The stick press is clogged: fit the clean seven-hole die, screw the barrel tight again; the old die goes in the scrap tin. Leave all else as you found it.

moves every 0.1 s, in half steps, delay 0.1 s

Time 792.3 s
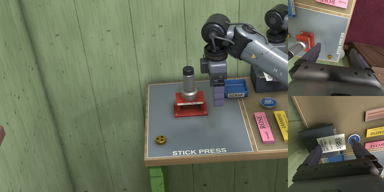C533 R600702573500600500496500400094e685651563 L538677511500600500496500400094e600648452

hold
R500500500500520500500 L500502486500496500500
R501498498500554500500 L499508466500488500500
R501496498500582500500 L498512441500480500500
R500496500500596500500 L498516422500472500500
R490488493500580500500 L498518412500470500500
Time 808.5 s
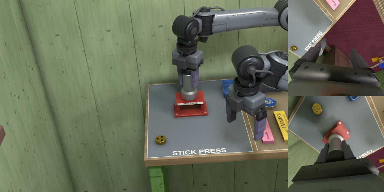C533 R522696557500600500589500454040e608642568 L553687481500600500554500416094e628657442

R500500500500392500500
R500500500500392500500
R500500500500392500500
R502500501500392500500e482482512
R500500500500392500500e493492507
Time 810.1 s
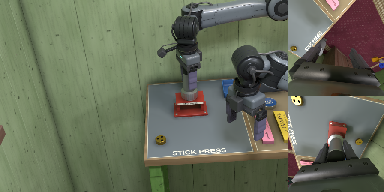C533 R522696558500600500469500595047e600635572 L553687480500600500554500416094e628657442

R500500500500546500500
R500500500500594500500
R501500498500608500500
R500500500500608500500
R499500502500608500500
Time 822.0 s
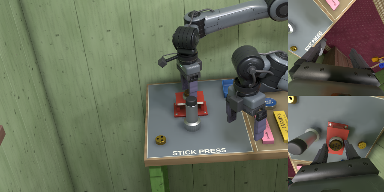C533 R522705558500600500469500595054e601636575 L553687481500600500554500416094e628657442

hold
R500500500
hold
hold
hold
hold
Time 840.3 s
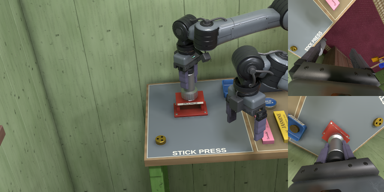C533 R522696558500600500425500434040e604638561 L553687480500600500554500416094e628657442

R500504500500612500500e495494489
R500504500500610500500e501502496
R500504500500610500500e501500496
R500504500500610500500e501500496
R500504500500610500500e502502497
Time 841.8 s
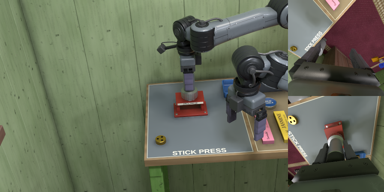C533 R522697558500600500509500600047e601635558 L553687481500600500554500416094e628657442

hold
R500500500500454500500
R500500500500408500500
R502502501500392500500
R500500500500392500500
R501500498500392500500
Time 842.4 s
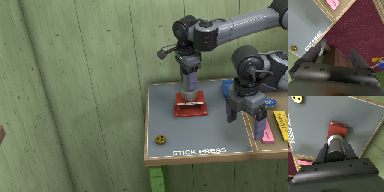C533 R522697558500600500455500589047e604639561 L553687480500600500554500416094e628657442

R500500500499392502500
R500500500500392500500
R500498500500392500500
R500498500500392500500
R502500501500392500500
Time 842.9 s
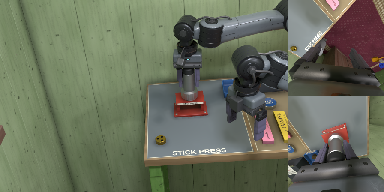C533 R522696558500600500400500506047e610644565 L553687480500600500554500416094e628657442

R500502500500392500500
R498500499500392500500
R500500500498392499500
R500500500498392499500
R500500500500392500500
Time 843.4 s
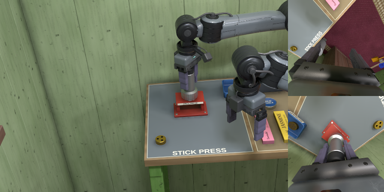C533 R522696558500600500445500416047e612645566 L553687480500600500554500416094e628657442

R500500500500392500500
R500500500500392500500
R500498500500392500500
R500498500500392500500
R498500499500392500500
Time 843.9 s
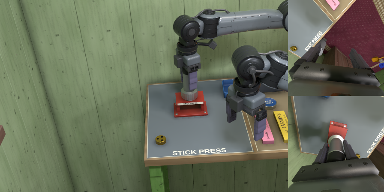C533 R522696558500600500535500406047e611645567 L553687481500600500554500416094e628657442

R498500499500392500500
R500500500500392500500e475482510
R502498501500392500500
R501498503500392500500
R500500500500392500500
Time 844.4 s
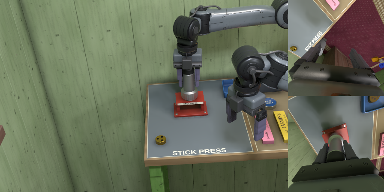C533 R522696558500600500600500494047e605640569 L553687481500600500554500416094e628657442

R498500499500392500500
R500500500501392498500e480478516
R500500500501392498500e495492504
R501500498500392500500e501502498
R501500498500400500500e500502500
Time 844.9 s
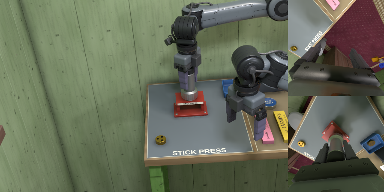C533 R522696558500600500555500583047e600635572 L553687480500600500554500416094e628657442

R500500500500438500500
hold
hold
R500500500500500500480
hold
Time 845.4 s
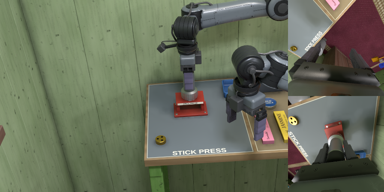C533 R522696558500600500510500599047e600635573 L553687480500600500554500416094e628657442

hold
hold
hold
hold
R500500500500548500500
R500500500500594500500
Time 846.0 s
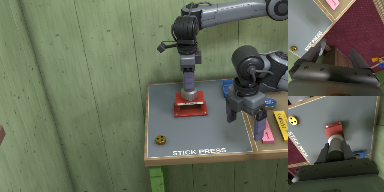C533 R522696558500600500510500600040e600635573 L553687480500600500554500416094e628657442

R500500500500608500500
R500500500500610500500
R500500500500610500500
R500500500500608500500
R500500500499608502500
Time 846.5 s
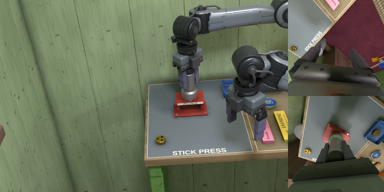C533 R522696558500600500588500547040e606641568 L553687480500600500554500416094e628657442

R500500500499608502500
R500500500499608502500
R500500500499608502500
R500500500499608502500
R500500500499608502500
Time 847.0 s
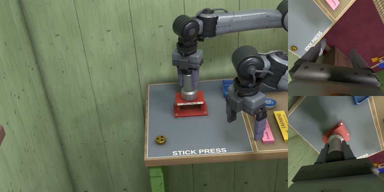C533 R522696558500600500585500447040e611644567 L553687480500600500554500416094e628657442

R500500500499610502500
R500500500499608502500
R500500500499608502500
R500500500499608502500
R500500500500608500500
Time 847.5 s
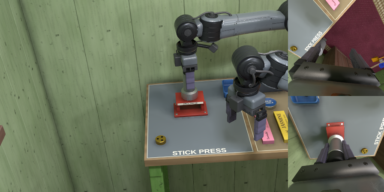C533 R522696558500600500497500400040e612645566 L553687480500600500554500416094e628657442

R500500500502608501500
R500500500502608501500
R500500500500608500500
R500500500500608500500
R500500500500608500500
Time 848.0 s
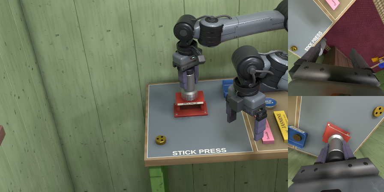C533 R522696558500600500412500452040e609643565 L553687480500600500554500416094e628657442

R500500500500608500500
R500500500500610500500
R500500500500610500500
R500500500500608500500
R500500500500608500500e481478478
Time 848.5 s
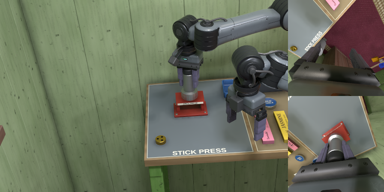C533 R522696558500600500415500552040e604638561 L553687480500600500554500416094e628657442

R500500500500608500500e492490490
R500500500500608500500e499500497
R500500500500600500510e500500500
R500500500500562500507
R500500500500522500500
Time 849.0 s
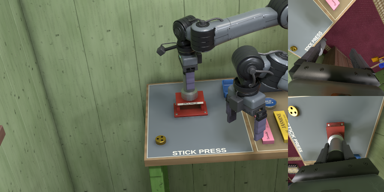C533 R522696558500600500500500600040e602635558 L553687481500600500554500416094e628657442

hold
hold
hold
hold
hold
R500500500500456500500
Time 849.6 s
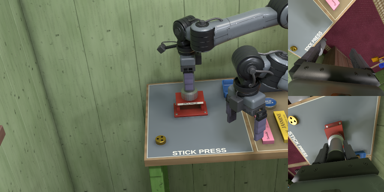C533 R522696558500600500509500600047e601635558 L553687480500600500554500416094e628657442

R500500500500410500500
R502502501500396500500
R502500501500398500500
R500500500500398500500
R500500500500396500500
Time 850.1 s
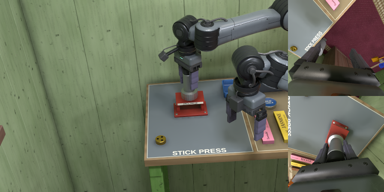C533 R522696558500600500440500580047e605640562 L553687481500600500554500416094e628657442

R500500500500398500500
R500500500499398502500
R500500500500398500500
R500500500500398500500
R499500502500398500500
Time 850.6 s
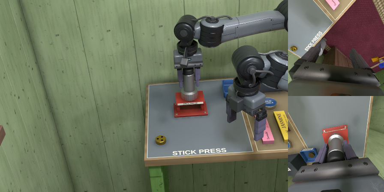C533 R522696558500600501400500494047e610644565 L553687481500600500554500416094e628657442

R500500500500398500500
R500500500500398500500
R500500500500396500500
R500500500500396500500
R500500500500398500500
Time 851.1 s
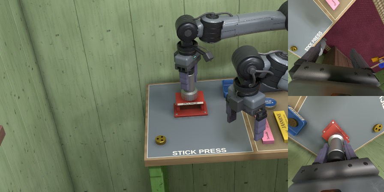C533 R522696558499600500451500413047e612646567 L553687480500600500554500416094e628657442

R500500500501398498500
R500500500501398498500
R498500499500398500500
R501500498500396500500
R500500500500396500500
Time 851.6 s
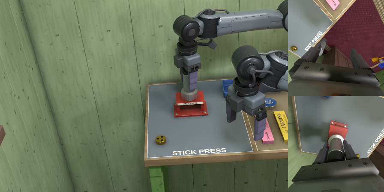C533 R522697558500600500546501411047e611645567 L553687480500600500554500416094e628657442

R499500502500398500500e477482506
R500500500501398498500
R500498500501398498500
R500500500500398500500
R500500500500398500500
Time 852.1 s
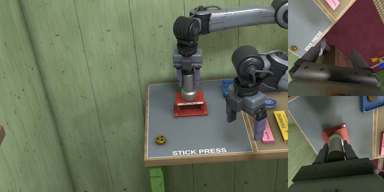C533 R522696558500600500600500491047e605640569 L553687480500600500554500416094e628657442

R500500500501398498500
R500500500501398498500e477476516
R500500500498398499500e491490506
R500500500498396499500e497498501
R500500500500396500500e500500500
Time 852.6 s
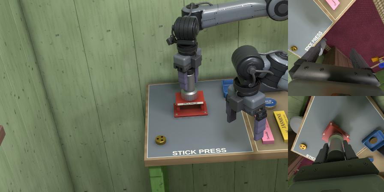C533 R522696558500600500563500578047e600635573 L553687481500600500554500416094e628657442

R500500500502404501500e503502499
R500500500500440500500
Re501502498
R499500502500498500500
R503502499500500500480
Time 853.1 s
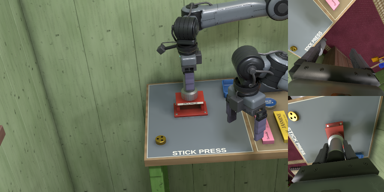C533 R522696558500600500501500600047e600635573 L553687481500600500554500416094e628657442

R500500500
hold
hold
hold
hold
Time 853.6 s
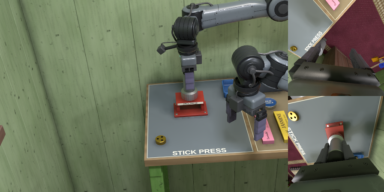C533 R522697558500600500501500600040e600635573 L553687480500600500554500416094e628657442

hold
hold
R500500500500548500500
R499500502500594500500
R499500502500608500500
R499500502500610500500
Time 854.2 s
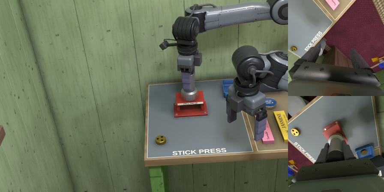C533 R522697558500600500535500594040e602638571 L553687480500600500554500416094e628657442

R500500500500610500500
R500500500500608500500
R500500500500608500500
R500500500499608502500
R500500500499608502500
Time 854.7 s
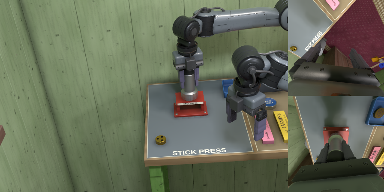C533 R522697558500600500600500506040e609643568 L553687480500600500554500416094e628657442

R502500501499608502500
R500500500499608502500
R500500500499608502500
R500500500499608502500
R500500500499608502500
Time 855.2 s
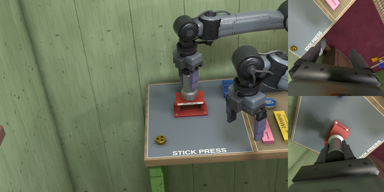C533 R522697558500600500556500417040e611645567 L553687480500600500554500416094e628657442

R500500500499608502500
R500500500499608502500
R500500500501608503500
R500500500501608503500
R500500500500608500500
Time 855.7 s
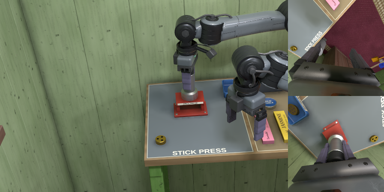C533 R522697558500600500456500410040e611645566 L553687480500600500554500416094e628657442

R500500500500608500500
R500500500500608500500
R500500500500608500500
R500500500500608500500
R500500500500608500500e477476477
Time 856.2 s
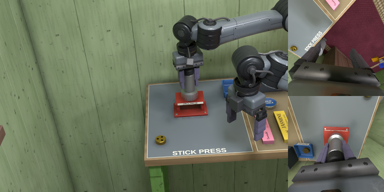C533 R522697558500600500400500492040e607642564 L553687480500600500554500416094e628657442

R500500500500608500500
R500500500500608500500
R500500500500608500500e487484484
R500500500500606500500e498496496
R500500500500596500500e501500498
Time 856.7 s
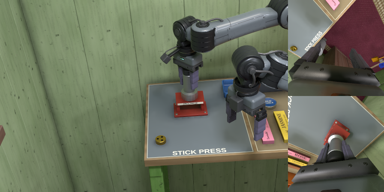C533 R522697558500600500443500582040e602635558 L553687480500600500554500416094e628657442

R500500500500582500500e500502500
R500500500500564500500e500502500
R500500500499550502500e502502501
R500500500499534502500
R500500500500520500500
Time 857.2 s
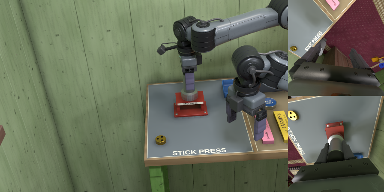C533 R522697558499600500502500600039e602636558 L553687480500600500554500416094e628657442

R500500500500512500500
hold
hold
R500500500500506500515
hold
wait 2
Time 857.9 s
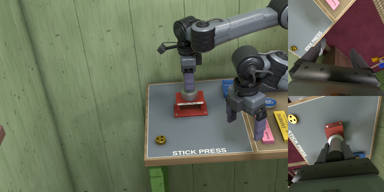C533 R522697558500600500506500600039e602635558 L553687481500600500554500416094e628657442

hold
hold
R497486501500498500540e498500511
R492466502500490500500e497502527
R481446504500480500500e488492533
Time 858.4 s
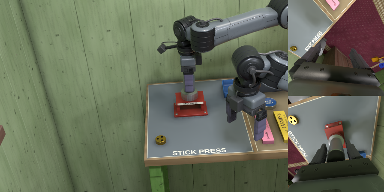C533 R522696557500600500508500600068e601635559 L553687480500600500554500416094e628657442

R467432502500472500500e474476526
R453428503500468500500e461456508
R442436505500468500500
R443448503500472500500
R456462502500478500500
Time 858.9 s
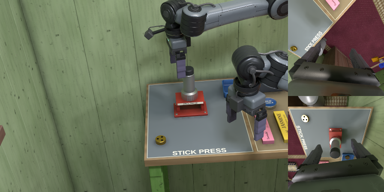C533 R511679559500600500482500598094e593627563 L553687481500600500554500416094e628657442

R472478503500486500500
R487492501
hold
hold
hold
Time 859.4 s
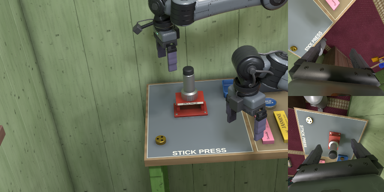C533 R504673559500600500471500596094e589619561 L553687480500600500554500416094e628657442

hold
hold
hold
hold
hold
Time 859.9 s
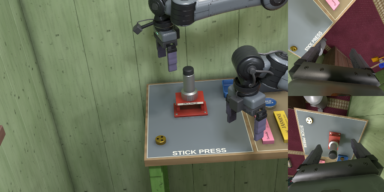C533 R504673559500600500471500596094e589619561 L553687480500600500554500416094e628657442

hold
hold
hold
hold
hold
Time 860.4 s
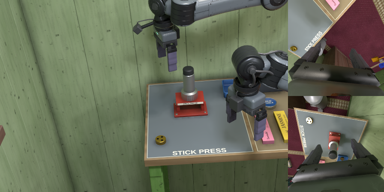C533 R504673559500600500471500596094e589619561 L553687481500600500554500416094e628657442

done
